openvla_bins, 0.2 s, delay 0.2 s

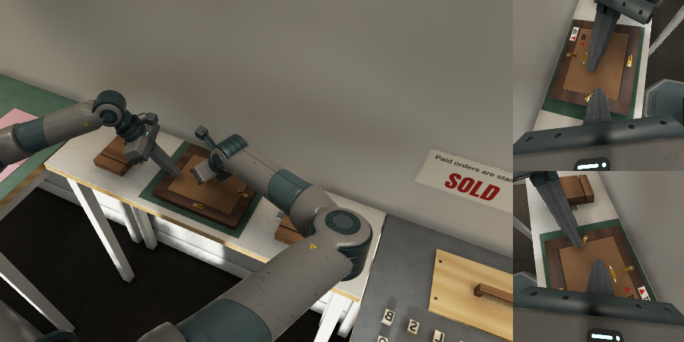R -154 9 1122, -38 19 91, 76 -49 42, 0. L -233 3 1116, 48 60 63, -9 75 -65, 0. Base. Camera 897, 2 -65 -76

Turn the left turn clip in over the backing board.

128 128 128 128 128 128 0 129 127 128 128 128 128 2 128 128 128
